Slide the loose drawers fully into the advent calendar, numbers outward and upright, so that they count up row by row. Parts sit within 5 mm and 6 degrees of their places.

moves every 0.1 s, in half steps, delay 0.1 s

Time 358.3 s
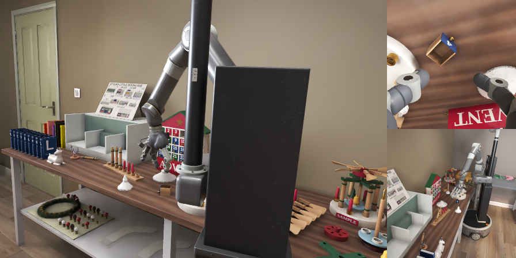C509 R463591533519597514439500579061t500457676i530624657m500541678r470623659e497455471

R480506491513528480500
R480508491512528478500
R483510492511528479500
R487512494508526479500
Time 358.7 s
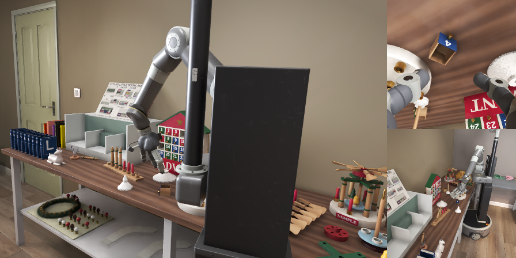C509 R460592531537591517458500591061t500457676i530624657m500541678r470623659e484463467

R490514495507524481500e448554492
R491518494506520482500
R497524495503518486500
R503530501503514489500
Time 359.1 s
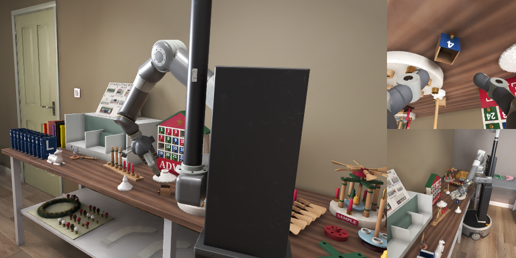C509 R458596530553584512477500597061t500457676i530624657m500541678r470623659e474475466

R511534503502508492500
R513530502
R509518499500502500500
hold
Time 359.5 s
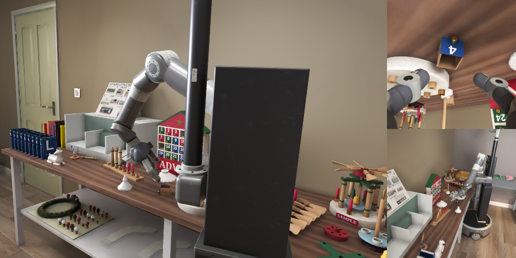C509 R460602530556582511481500598061t500457676i530624657m500541678r470623659e471480468

hold
R500500500
R503504501
R510520501500498500500
R517540501500496500500m500499500r500502498
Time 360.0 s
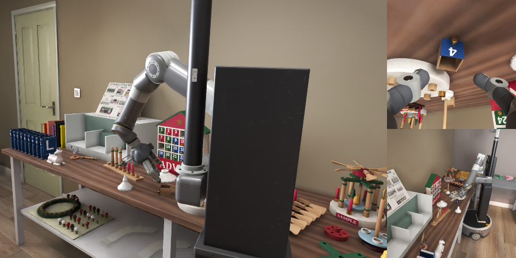C509 R461604530556582511481500598061t500457676i530624657m500541678r470623659e471481468

R521548504t500504500i500499501m500493499r500501499
R522546505t500503500i500501500m500496500r500502498
R519540505t500507499i500498502m500490498r500501499
R514530503t500501500i500500499m500501500r500503497
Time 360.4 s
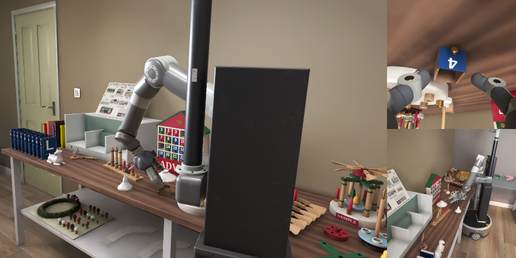C509 R465613531556582511480501598054t500459676i530625657m500537678r470622659e470486471

R508516502
Ri500504496m500504501
Ri500503497r500504496
Rt500504500i500504496m500496500r500503497
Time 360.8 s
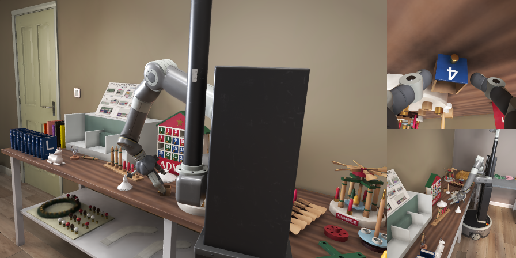C509 R466616531556582511479500598054t500461676i530621660m500537678r470622659e470487472

Rt500512500m500488500
Rm500488500
Rt500512500m500488500r500503497
Rt500504498i500505496m500491497r500503498
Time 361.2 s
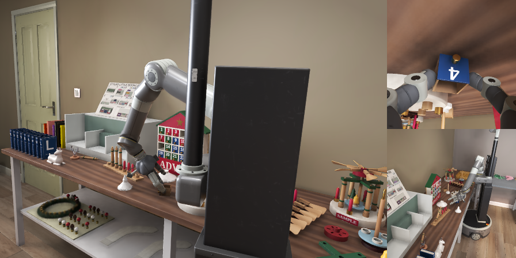C509 R466616531556582512479500598040t500468677i530619662m500531679r470621660e470486472

Rt500515494i500502499m500473489r500499500
Rt500526489i500497502m500458480r500496504
Rt500530488i500492506m500457479r500492506
Rt500531487i500492506m500456479r500492506
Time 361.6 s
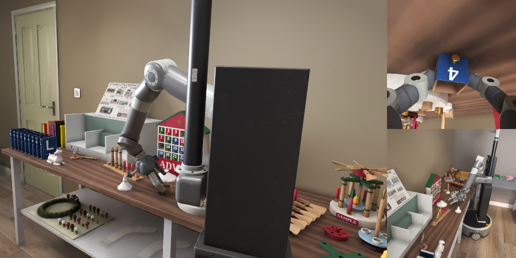C509 R466616531556582511479500598037t500468675i530616664m500529677r470616664e470486472

Rt500531488i500492506r500492506
Ri500492505r500492505
Ri500492505r500492505
Ri500492505r500492505
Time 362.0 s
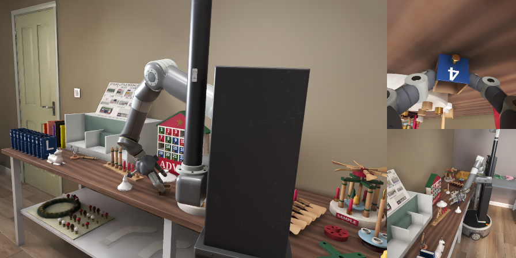C509 R466616531556582511479500598037t500468675i530607670m500529677r470608670e470486472

R500496500i500492504r500492505
R500478500500498500500i500494503r500492504
R502458503500496500500
R502436515500488500500i500496502r500496502
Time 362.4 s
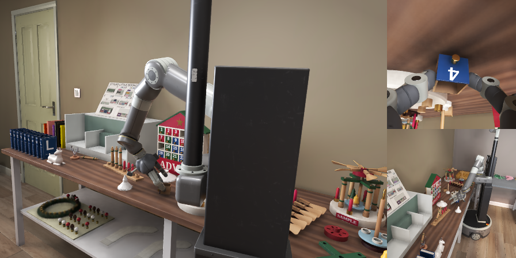C509 R466611532556582512478500598037t500468675i530599674m500529677r470598675e471483470

R504422526500478500500i500496502r500496502
R505420535500472500500
R507424542500468500500
R509428549501464497500
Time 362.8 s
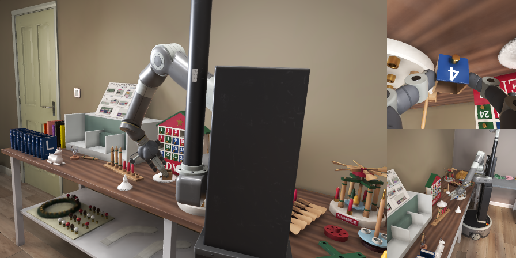C509 R467594539551583523458500591037t500468675i530596676m500529677r470595676e478470467

R510432550501464497500
R509432553500464500500
R508430559500464500500
R512434561500464500500
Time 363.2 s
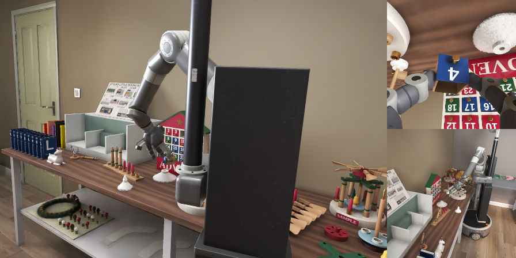C509 R469579551543582537435501576037t500468675i530596676m500529677r470594677e486460466

R513438563500464500500
R514440562502464499500
R519444561502466499500
R521448565502466499500
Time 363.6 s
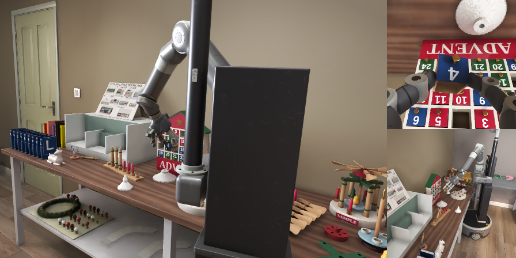C509 R472566565532582547417501555037t500468675i530596676m500529677r470594677e496453467

R524452570503466501500
R529464569501474502500
R532476563500484500500
R525488548500492500500
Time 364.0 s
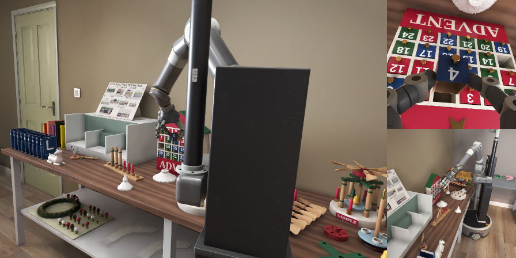C509 R478558582522582553407501537037t500468675i530596676m500529677r470594677e505450471

R517496532
R509500515
hold
hold
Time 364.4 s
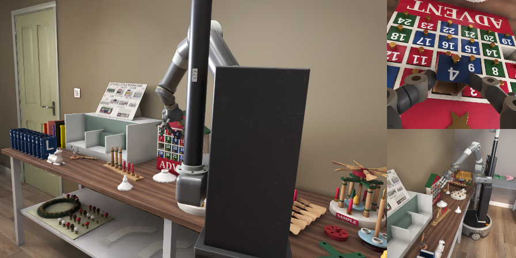C509 R480558585522582553407501537037t500468675i530596676m500529677r470594677e506451474

hold
R502498499
R504500502502498499500
R505500504502494499500
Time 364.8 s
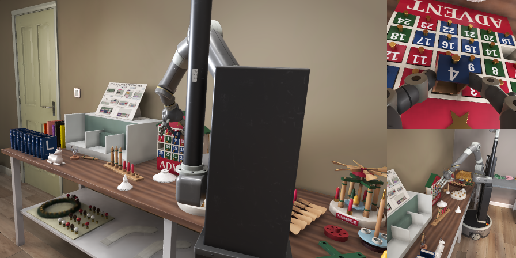C509 R480558585522582554407501536037t500468675i530596676m500529677r470594677e506451473

R506500506
R507500507
R508500509
R506500510
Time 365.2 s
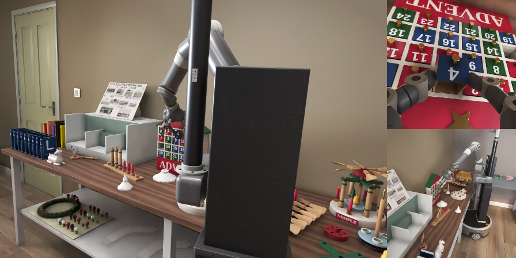C509 R481558587521581554406501535037t500468675i530596676m500529677r470594677e507451474

R506500510
R508500509
R505498509
R505498509
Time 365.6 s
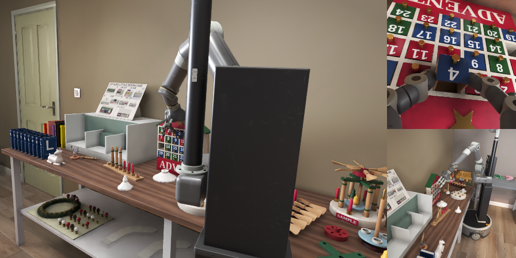C509 R483558589521581554406501535037t500468675i530596676m500529677r470594677e507451475

R505500509
R504500507
hold
hold
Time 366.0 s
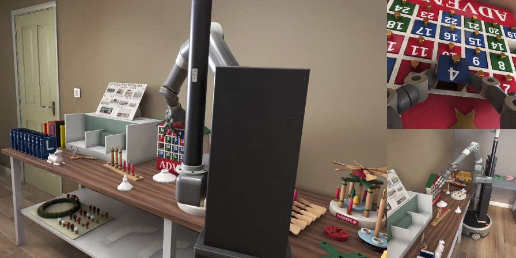C509 R483558590521581554406501535037t500468675i530596676m500529677r470594677e507452476

Rt500526491i500499500m500462484
Rt500511497m500483495
Rt500499500i500501500m500500501
Rt500498500i500501500m500501500
Rt500497500m500502500
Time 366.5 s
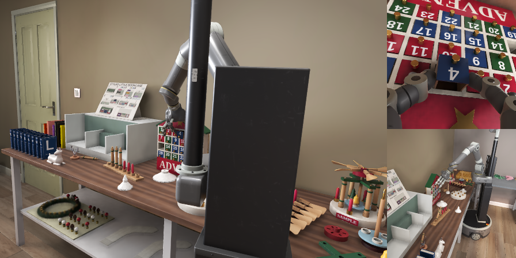C509 R483558590521581554406501535042t500466676i530596676m500531678r470594677e507452476

Rt500496500m500503499
Rt500494500i500512494m500506499r500513493
Rt500493500i500517490m500505500r500519490
Rt500493500i500516490r500523486
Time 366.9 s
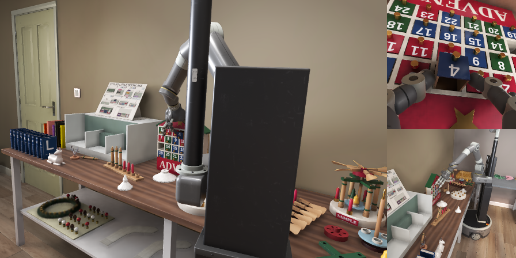C509 R483558590521581554406501535050t500462675i530606671m500536678r470605671e507452476

R503500501i500513491
R502500499t500495501i500513490r500510491
R494500487
R484500470i500505495r500505496
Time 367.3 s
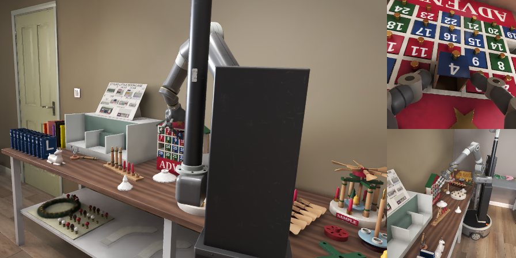C509 R483558589521581554406501535056t500458676i530622660m500537678r470619662e507451475

R473500460t500502500i500503497
R470500462t500503500i500503497
R468504478500500500500r500505496
R467506499t500502500i500505496
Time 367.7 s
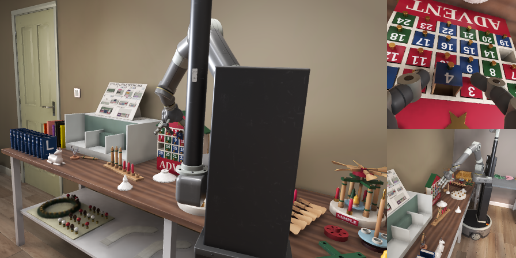C509 R477558582521581555406501535055t500459676i530621660m500537678r470622660e505450471

R472506515500498500500r500502498
R482506525t500501500i500503497
R500502531
R515498536
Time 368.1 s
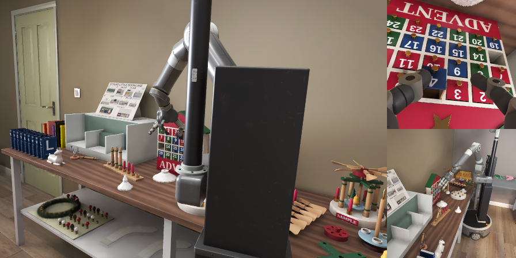C509 R473559587520581555406501534054t500460676i530625657m500537678r470625657e503454475

R521496534
R522498531
R515498524
R509498515
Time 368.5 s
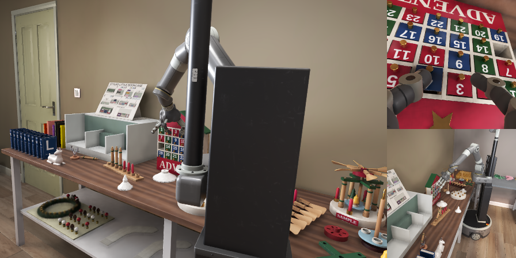C509 R477559593520581555406501534054t500460676i530625656m500537678r470625657e504456479

R504498507
R505500504
R505500504
hold
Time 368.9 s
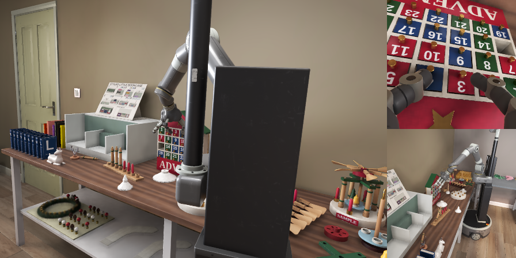C509 R477559594520581555406500534053t500461676i530625656m500537678r470625657e504456480

R504500502t500497500m500503500
R499500487500500500500t500491500m500507500
R493500462498502501500t500490500
R503500437493506504500t500493500
R525500422487510506500t500498500
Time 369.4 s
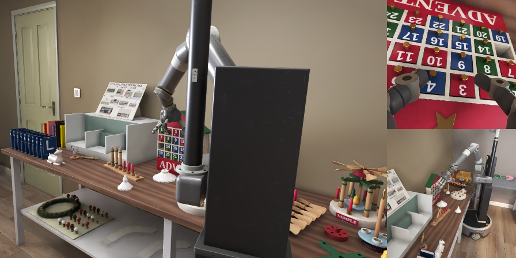C509 R477559586520583552407500536067t500453676i530625656m500543678r470625657e505452476

R548502419481516507500
R564502421479518508500t500501500
R571504424479518511500
R577504427479520511500
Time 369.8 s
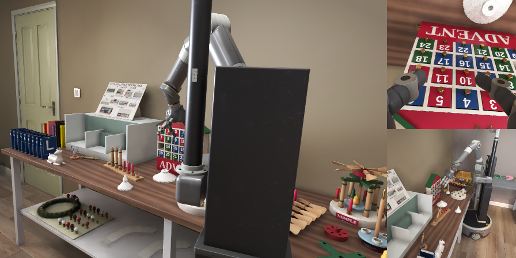C509 R491560567520591536413499549067t500453676i530625656m500544678r470625657e515444469

R581508429479520511500
R583512433479518511500
R587514435480518513500
R587516439481518514500e543480478
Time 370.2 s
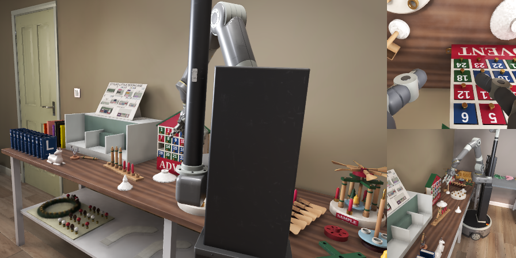C509 R507562554516596523419500559067t500453676i530625656m500544678r470625657e527438464

R590522444482518513500
R592526451482518513500
R597532466482520513500
R600536483485524514500
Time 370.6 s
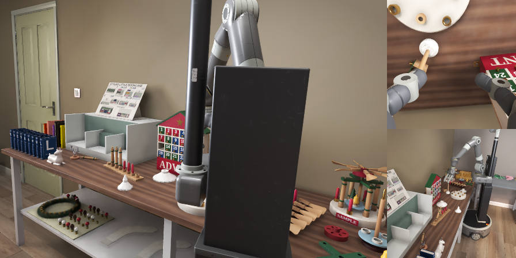C509 R530569543506600507429499571067t500453676i530625656m500544678r470625657e535436462

R598542499485528514500
R596546511485530514500
R595546524488530515500
R593548529491532515500
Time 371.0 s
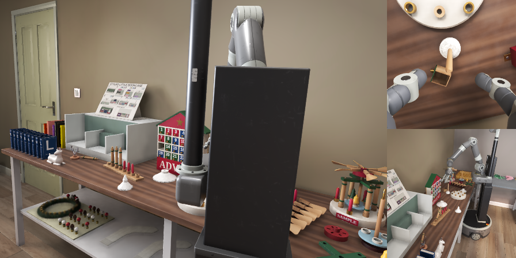C509 R550579546496600497447500585067t500453676i530625656m500544678r470625657e543441474

R588554533494530513500
R583560531494530513500
R565564526496524512500
R548566517498518508500
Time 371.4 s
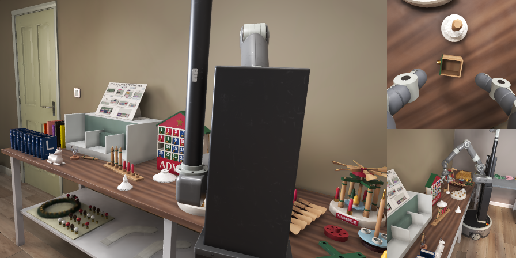C509 R565591552486599494464501593067t500453676i530625656m500544678r470625657e555451489

R524556509500510504500
R506542501501504502500
R498522501
hold
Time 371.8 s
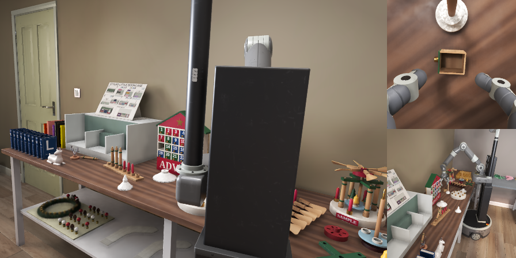C509 R568600553483598494469500595067t500453676i530625656m500544678r470625657e559457495

hold
hold
hold
R500500500
R499508498
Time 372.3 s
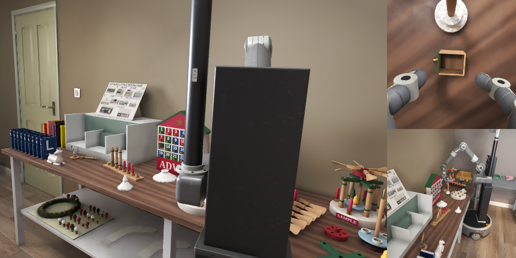C509 R568600553484599495469500595067t500453676i530625656m500544678r470625657e559457495

R496530498
R493548500t500501500i500499501m500498500
R493554500t500505499i500497503m500492499r500497502
R494550499t500501500i500500501m500499500r500500499e499528524
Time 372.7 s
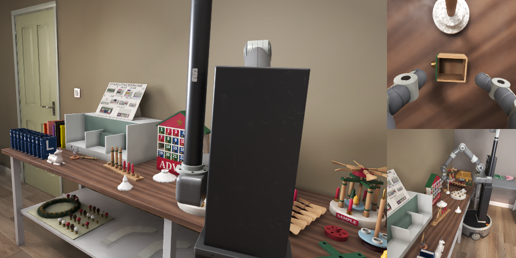C509 R567610552484598494469500595061t500455676i530624658m500540678r470623658e560462500

R496540498t500508499i500497502m500489498r500498502
R494528499t500502500i500501499m500501500r500502498
R497514499i500502498m500502501
hold
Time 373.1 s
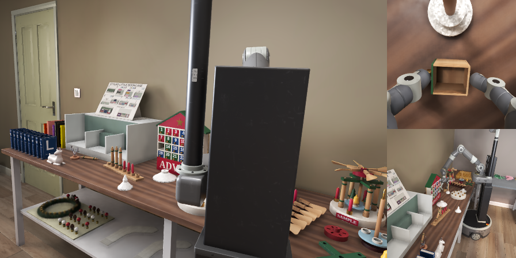C509 R566616552484598494469500595057t500458675i530622660m500538677r470623658e559466503

Ri500504496
Rt500506500i500503497m500493500r500501500
Rt500511501m500488500
Rt500511501m500488500
Rt500502500i500503497m500496499
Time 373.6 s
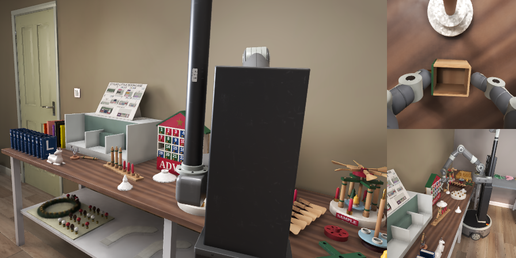C509 R566616552484599495469500595048t500463676i530622660m500535679r470626656e559466503

Rt500512496i500500499m500478493r500497503
Rt500523491i500497502m500461484r500493506
Rt500530488i500494505m500454479r500491508
Rt500529489i500494504m500455480r500492507
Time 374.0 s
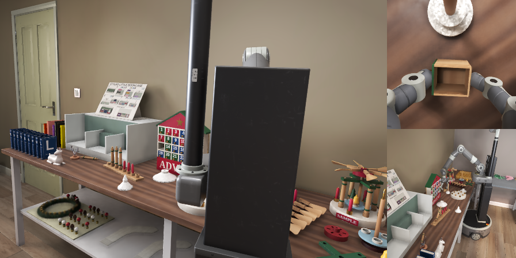C509 R566616552484599495469500595045t500465675i530616665m500533678r470621661e559466503

Rt500530489i500496503m500453479r500492506
Ri500496503r500492506
Ri500494504
R500490500i500497502r500498501
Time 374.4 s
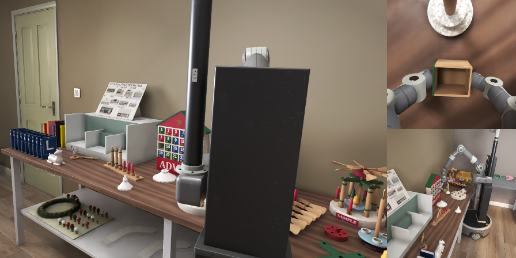C509 R566616552484599495469500595045t500465675i530611669m500533678r470609669e559466503

R500472500
R499450498i500499501
R496426498r500497502
R493408497r500495503
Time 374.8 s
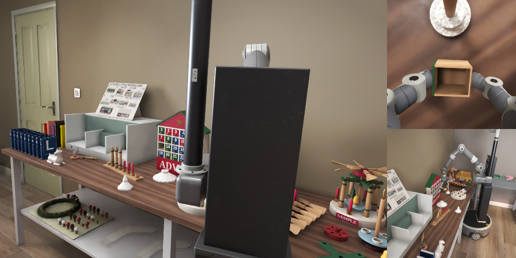C509 R566608552484599495469500595045t500465675i530607671m500533678r470608670e558459497

R488400496i500501499
R478398495499500498500
R469400491
R459408487498500497500i500497502r500498501
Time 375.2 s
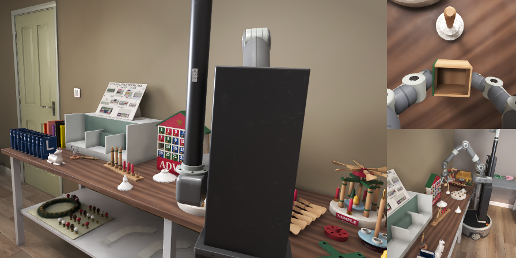C509 R562586551485599496469499595045t500465675i530607671m500533678r470603673e553447484

R447422486500500496500
R432442485501502497500
R414466482499504498500
R402488483499506498500i500501499r500498501
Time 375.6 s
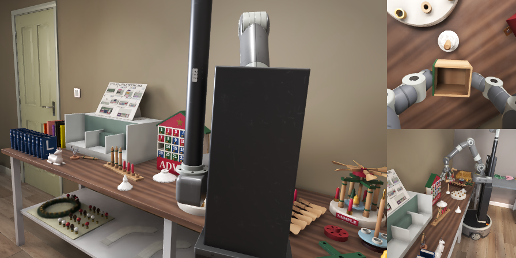C509 R547570547487599496471500596045t500465675i530604673m500533678r470601674e546440473

R398506483498508501500
R397518486499508503500i500500499
R400526486499508503500i500497501e461504505
R400532486499510503500i500495502r500499500
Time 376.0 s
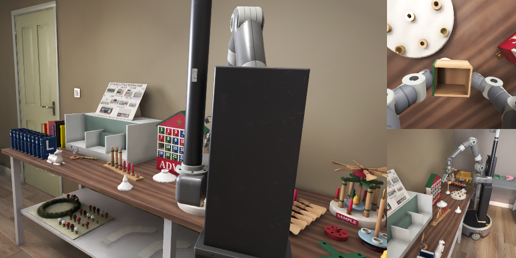C509 R527572544487599496476500597045t500465675i530604672m500533678r470600675e538440472

R401536488499510503500i500494503
R404540489499510503500i500494503r500498500
R404540489500510504500i500494502r500497501
R402538485500510504500r500496502
